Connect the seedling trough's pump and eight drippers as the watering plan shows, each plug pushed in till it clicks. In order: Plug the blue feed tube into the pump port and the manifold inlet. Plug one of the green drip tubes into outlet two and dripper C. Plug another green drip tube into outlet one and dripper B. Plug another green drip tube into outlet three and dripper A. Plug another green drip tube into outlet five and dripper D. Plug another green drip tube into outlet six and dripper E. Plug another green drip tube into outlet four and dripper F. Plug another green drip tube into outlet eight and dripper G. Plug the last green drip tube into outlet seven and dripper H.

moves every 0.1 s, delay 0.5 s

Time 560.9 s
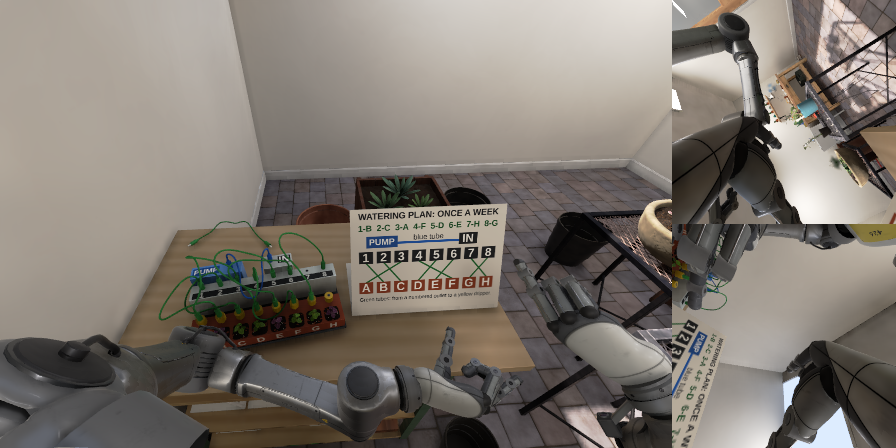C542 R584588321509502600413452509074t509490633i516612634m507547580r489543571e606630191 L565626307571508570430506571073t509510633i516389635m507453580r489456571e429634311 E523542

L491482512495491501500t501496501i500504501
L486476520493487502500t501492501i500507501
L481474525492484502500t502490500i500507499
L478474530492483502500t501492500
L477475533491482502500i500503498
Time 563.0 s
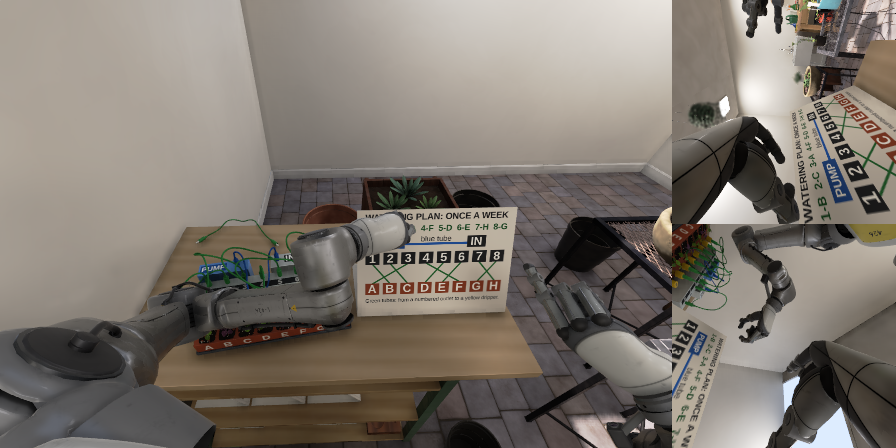C542 R585588320511502599413452511074t509490633i516612634m507547580r489543571e605630189 L523602367510561578405529489016t516473622i518428624m507453580r489456571e421622326 E524542

L463510541484494493500
L462511540484494494500m500500501r500500501
L461513539484495494500
L461515538483496494500
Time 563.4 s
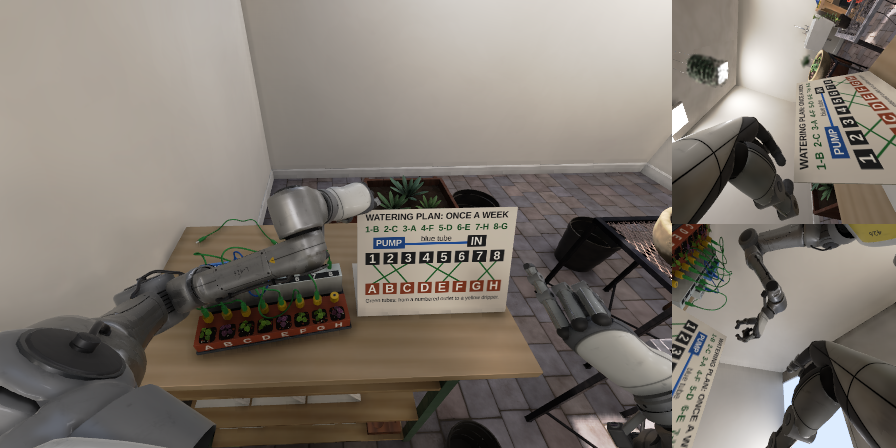C542 R585588320511502599413452511074t509490633i516612634m507547580r489543571e606630189 L509604385506577563410532470008t517468621i519434622m507453579r489456570e411615327 E524542

L461518536483496494500
L461519534484496495500
L460522532484496495500
L460523531484497495500
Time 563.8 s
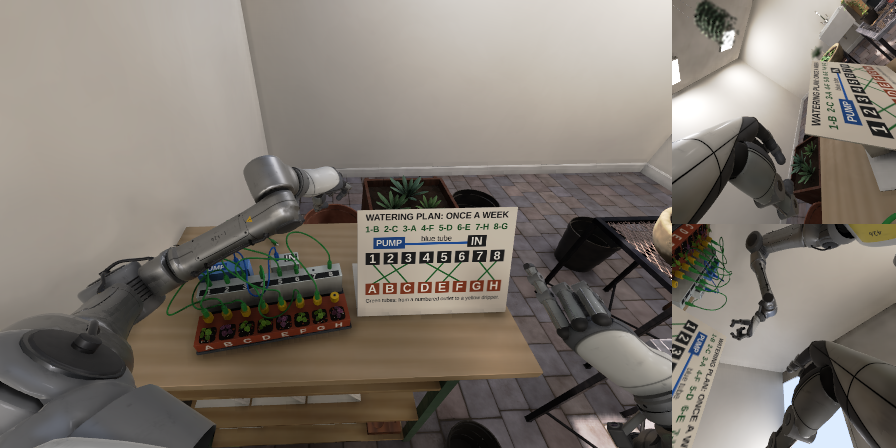C542 R585588320511502599413452511074t509490633i516612634m507547580r489543571e606630189 L494609401509589544416531455012t516469623i518429624m507453580r489457571e400608327 E524542

L460526529485497496500e504490510
L460527526486497497500e509494511
L461530523486496497500
L461533521487496498500
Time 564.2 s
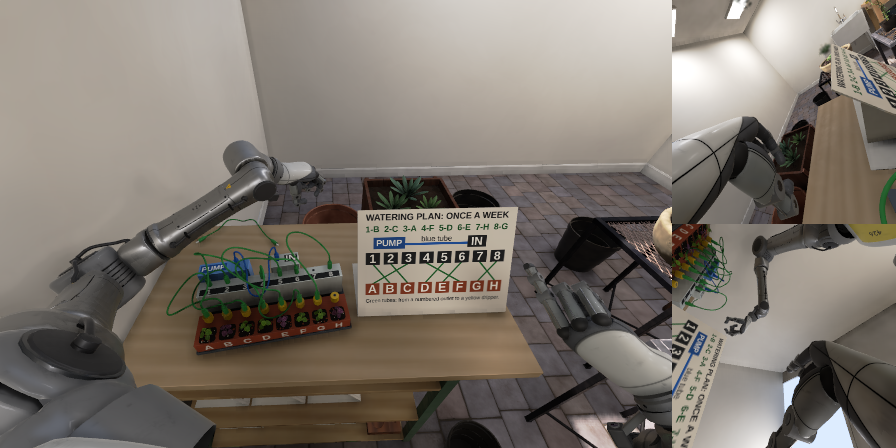C542 R585588320511502599413452511074t509490633i516612634m507547580r489543571e606630189 L478617415515596522421525444012t516469623i518429624m507453580r489457572e393600328 E524542

L464536517488496498500
L466539513489496498500
L470542509491496499500
L476543505493496500500
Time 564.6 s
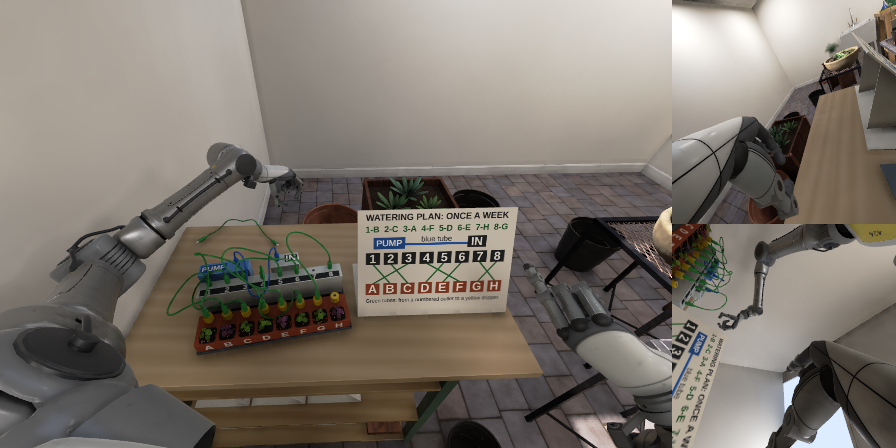C542 R585588320511502599413452511074t509490633i516612634m507547580r489543571e606630189 L461629426521598501425517436012t516469623i518429624m507453580r489457572e394595332 E524542

L483541501495496501500
L490536498496497501500
L495529497498498501500
L499522497499499501500
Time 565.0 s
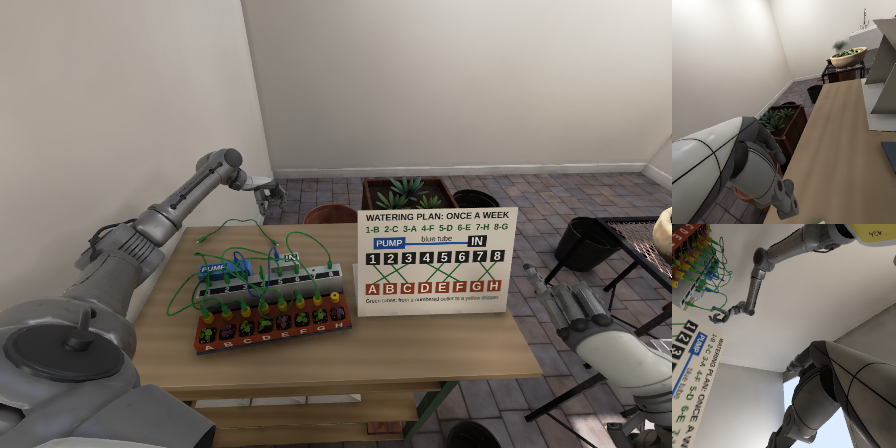C542 R585588320511502599413452511074t509490633i516612634m507547580r489543571e606630189 L447645433526595485429508430012t516469623i518429624m507453580r489457572e401594337 E524542

L500512497
L500503498
hold
hold
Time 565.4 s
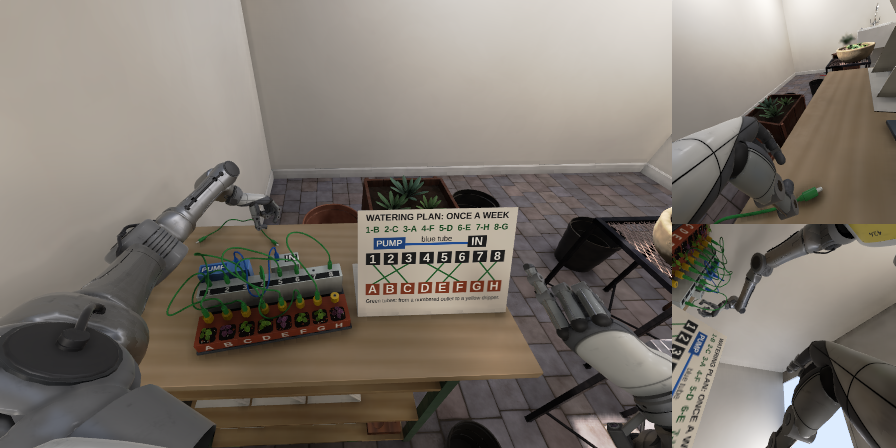C542 R585588319511502599413452511074t509490633i516612634m507547580r489543571e606630189 L441661433528594479432503426012t516469623i518429624m507453580r489457572e410595342 E524542

hold
hold
L502498499
L503498499
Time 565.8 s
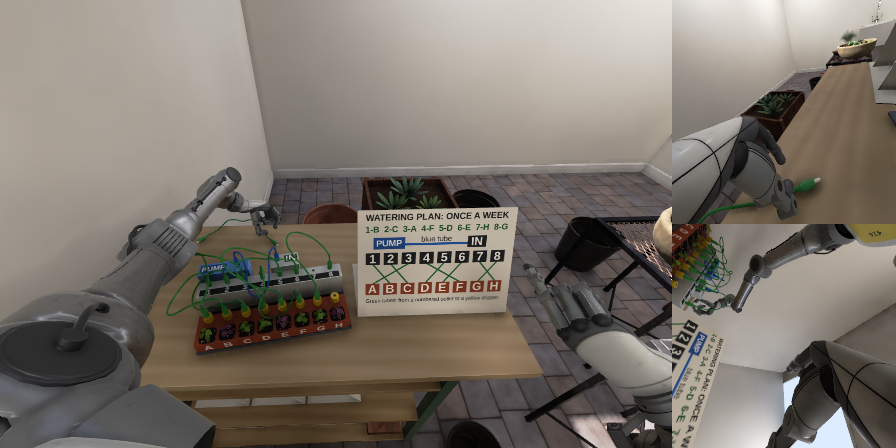C542 R585588319511502599413452511074t509490633i516612634m507547580r489543571e606630189 L440666433527594478433502426012t516469623i518429624m507453580r489457572e414596343 E524542

hold
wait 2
L502503490
L504509483500499500500
L504516482
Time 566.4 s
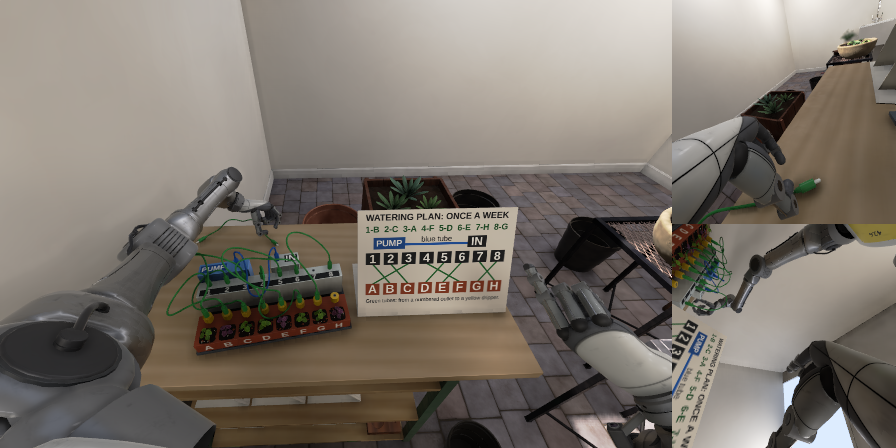C542 R585588319511502599413452511074t509490633i516612634m507547580r489543571e606630189 L441666433527594478433502426012t516469623i518429624m507453580r489457572e414596343 E524542

L502519488
L502518493500500500500
L502513497
L501506498
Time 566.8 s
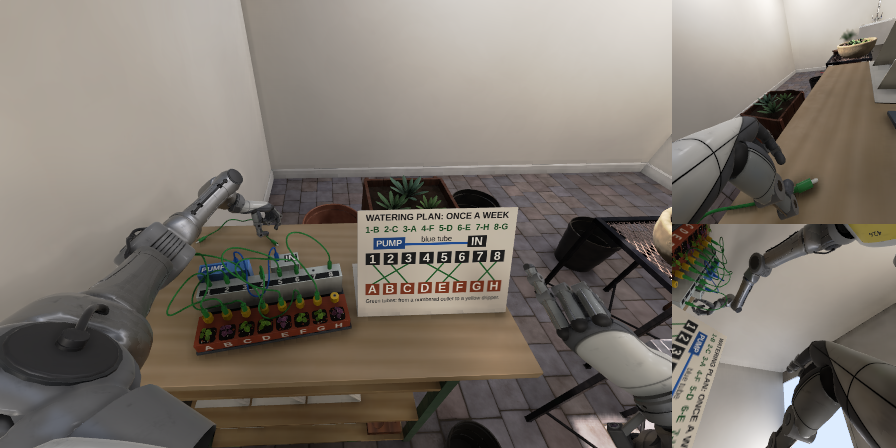C542 R585588319511502599413452511074t509490633i516612634m507547580r489543571e606630189 L441668431527594478433502426012t516469623i518429624m507453580r489457572e413597342 E524542

hold
hold
hold
Lt500499500i500502500
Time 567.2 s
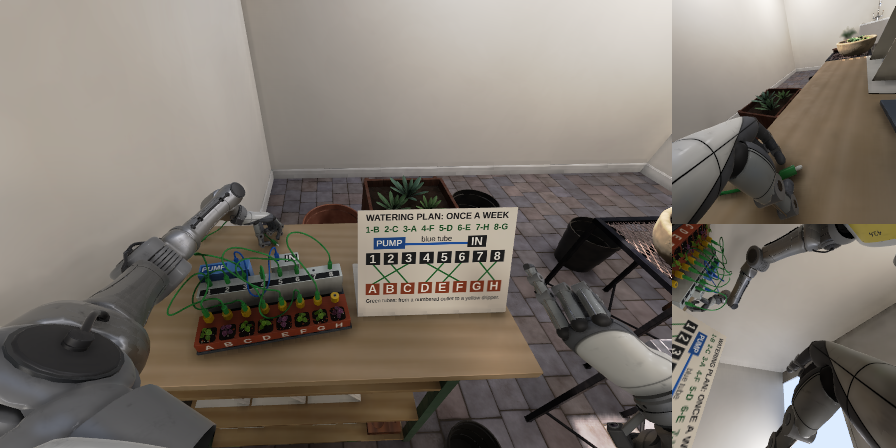C542 R585588320511502599413452511074t509490633i516612634m507547580r489543571e606630189 L442675427527594478433502425012t516469623i518429624m507453580r489457572e411603338 E524542

L500500499t501496500i500505500
hold
Lt500496500i500505500
L500499498t501496500i501505500
Lt501496500
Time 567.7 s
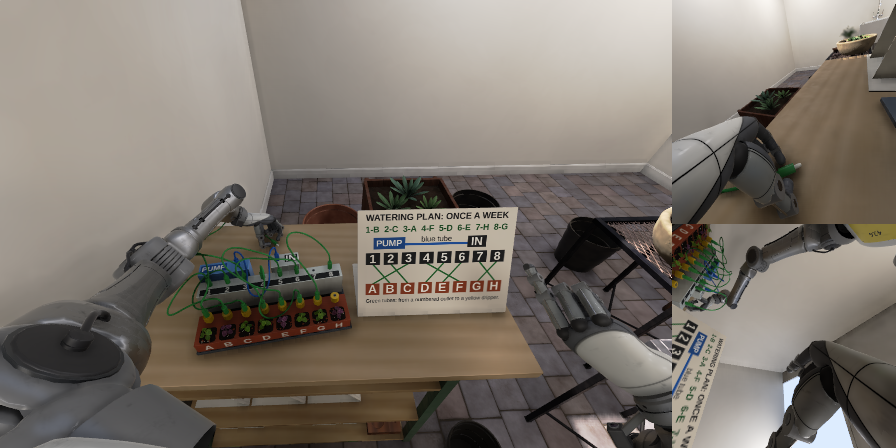C542 R585588320511502599413452511074t509490633i516612634m507547580r489543571e606630189 L442676427527594479433502425012t517469622i518429624m507453580r489457572e412603338 E524542

Lt501496500i501505500
Lt500496499i500505498
Lt501485494i502515491m500500497r500500497
Lt503475488i505524484
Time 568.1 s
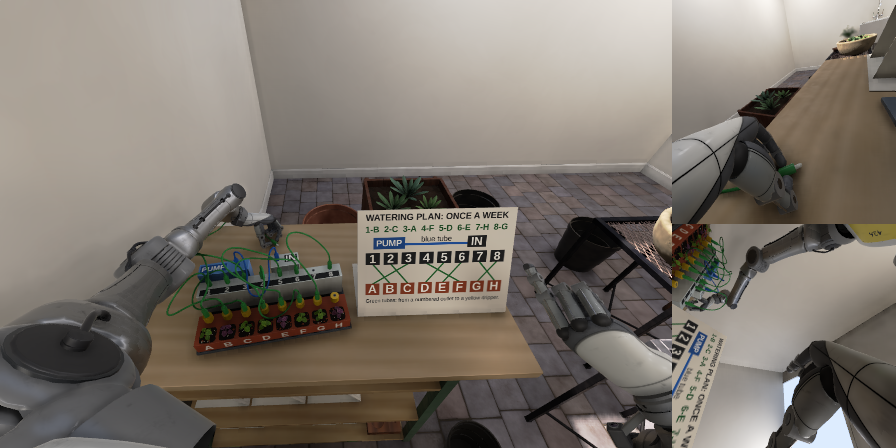C542 R585588320511502599413452511074t509490633i516612634m507547580r489543571e606630189 L442676427527594479433502425005t517465622i518435624m507453580r489457572e412603338 E524542

Lt503474487m500500496r500500497
Lt502479491i504519489m500500497r500500497
Lt501485494i503514493m500500497r500500497
Lt501488496i502511495m500500497r500500497
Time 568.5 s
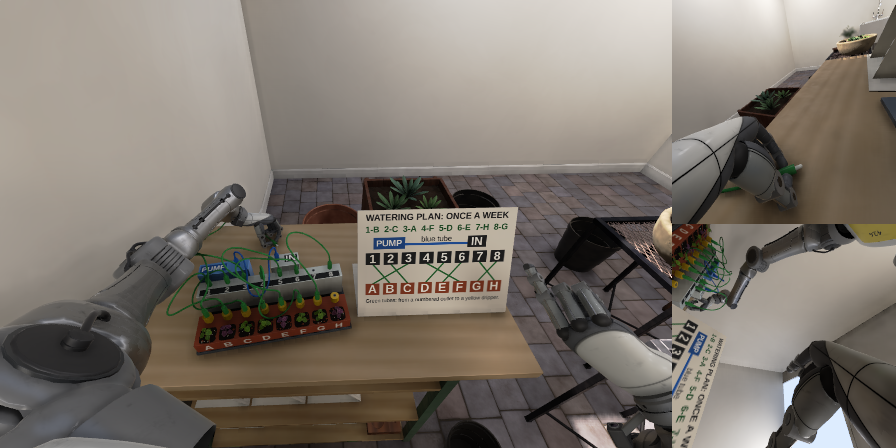C542 R585588320511502599413452511074t509490633i516612634m507547580r489543571e606630189 L442676427527594479433502425001t518462622i519438624m507453580r489457571e412603338 E524542

Lt501488496m500500497r500499497
Lt501488496i500512494m500500497r500499497
Lt501488496m500500497r500499497
Lt501488495m500500497r500499497
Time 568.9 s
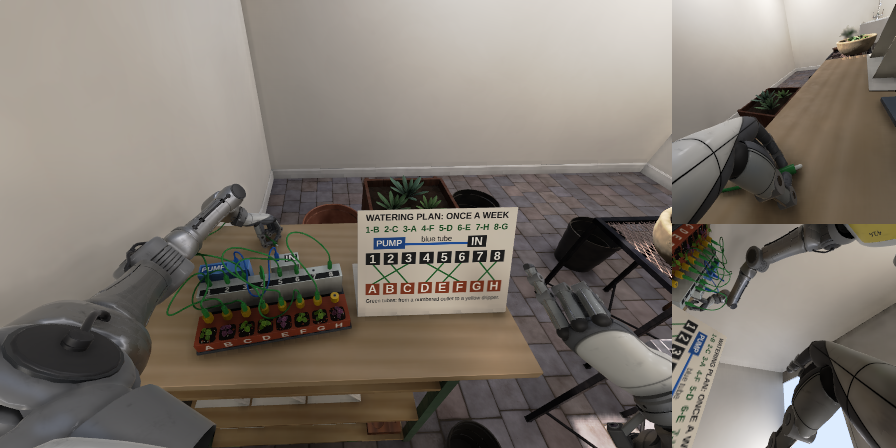C542 R585588320511502599413452511074t509490633i516612634m507547580r489543571e606630189 L442676427527594479433502425000t518461621i519439622m507453575r489457567e412603338 E524542

L500498499t501488495m500500497
L500494499t501488495m500499498r500499499
L500487499t501488496m500499498r500498499
L500480499501502501500t501488496
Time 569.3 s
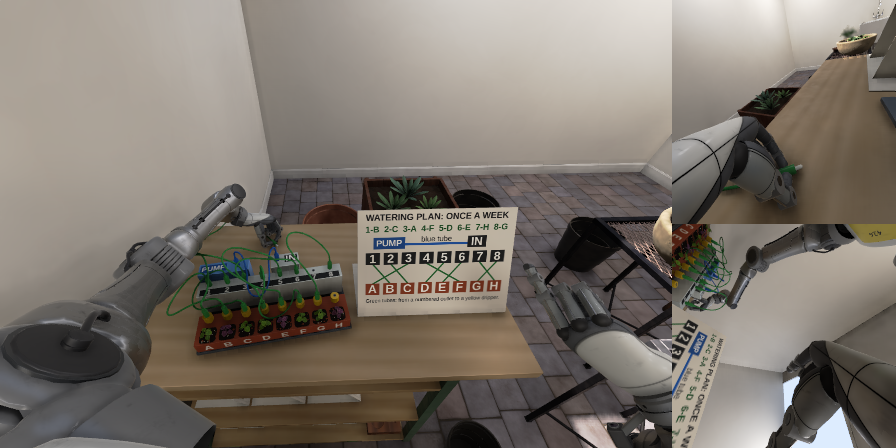C542 R585588320511502599413452511074t509490633i516612634m507547580r489543571e606630189 L442676427527594479433502425000t518461622i519439623m507453572r489456563e412603338 E524542

L500475499501503501500t501488496
L501471499501505501500t501488495
L501466500502506501500t501486494i503513493
L502459500502508502500t501483493i503516491e488482505
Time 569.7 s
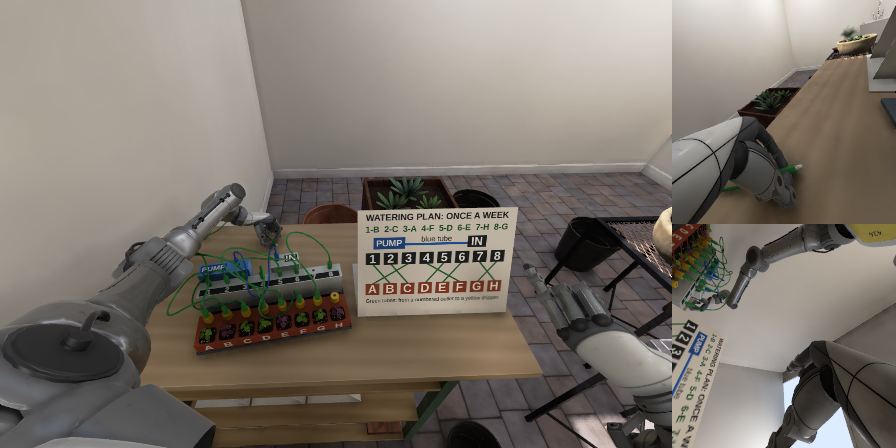C542 R585588320511502599413452511074t509490633i516612634m507547580r489543571e606630189 L442675427527594479434502425000t518461621i519439623m507452568r489455561e411603338 E524542

L501453500503509503500t501486495i502513493
L502447500503511503500t501484493i500516491
L504444500504513503500t502481492i501519489
L505443499504515504500t503478490i501521487
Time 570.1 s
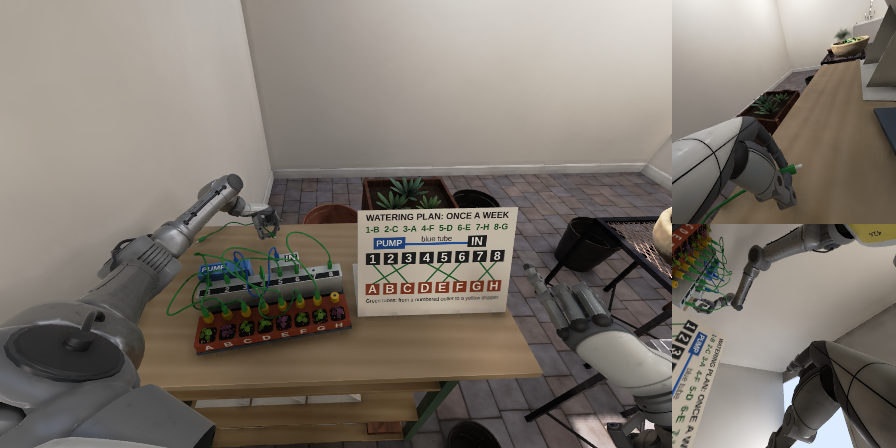C542 R585588320511502599413452511074t509490633i516612634m507547580r489543571e606630189 L442665428524595479430502429000t518461622i519439623m507452567r489453560e407601337 E524542

L506443497505516505500t503475488i500523485
L508443496506516505500t503472486i505525483
L510443494507516505500t504473486
L512444492508515505500t504473486
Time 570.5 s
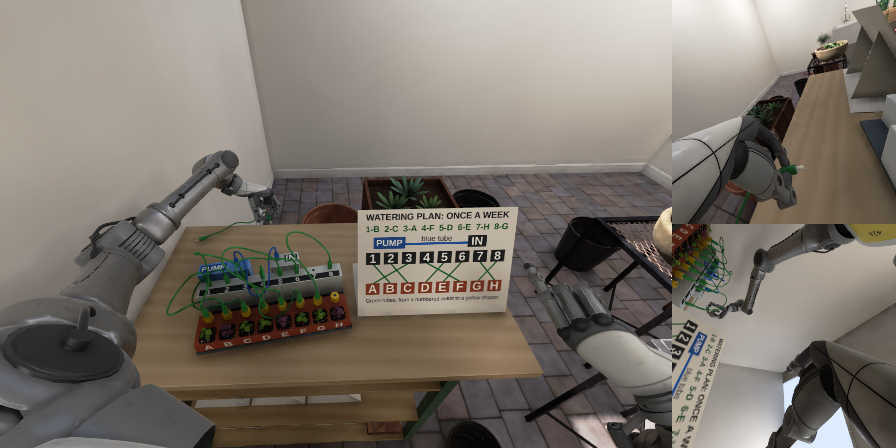C542 R585588320511502599413452511074t509490633i516612634m507547580r489543571e606630189 L443645428517597481421502439000t518460622i525439623m507452567r489453560e401593338 E524542

L514445490509514505500t504473486
L517446487510513505500t503473486
L518447485511512505500t503473486
L521449483512510504500t503473486e494481501
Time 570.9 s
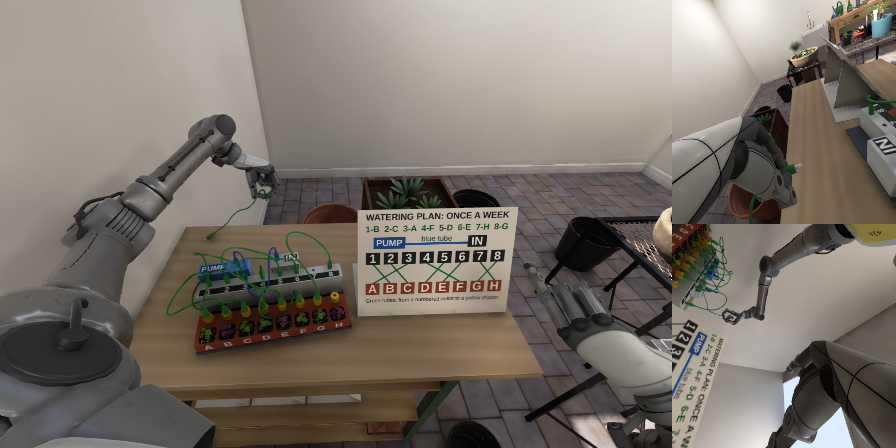C542 R585588320511502599413452511074t509490633i516612634m507547580r489543571e606630189 L445623428506599486409500458000t518460622i519439623m507452567r489453560e399583342 E524542

L522450482513509503500t503473486e493482499
L525452480514507503500t503473486
L526453478515506502500t503473486
L528455477516504502500t503473486
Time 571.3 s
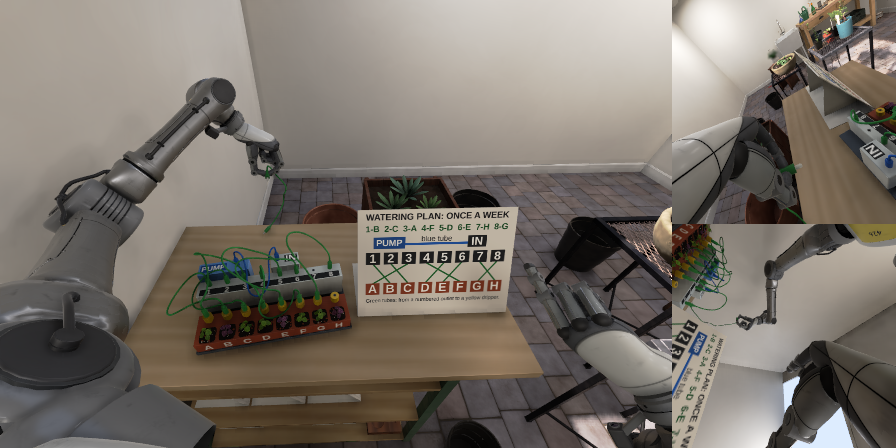C542 R585588320511502599413452511074t509490633i516612634m507547580r489543571e606630189 L450601424497600500403497476000t518460621i519439623m507452567r489453560e396574343 E524542

L529457476517503501500t503473486
L530459476517502501500t503475487i505523485
L531460475517501501500t503480491i504519489m500499499r500500499
L532461475518500501500t502485494i503514493
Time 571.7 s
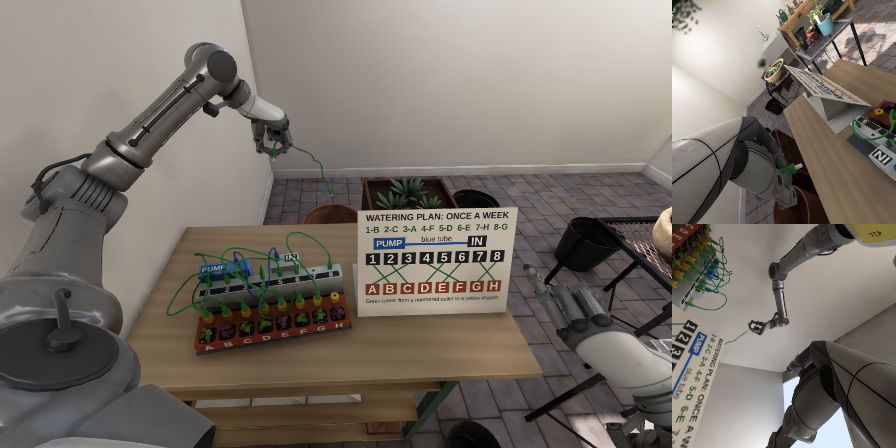C542 R585588320511502599413452511074t509490633i516612634m507547580r489543571e606630189 L459581418492598520401495487000t518460621i519439623m507452567r489453560e393567343 E524542

L532462475518499500500t501488496i502511495
L532464475519498500500t502487494i502513493m500500501
L532466476519498500500t502486494r500500501
L533467477519497499500t502486494i501513493
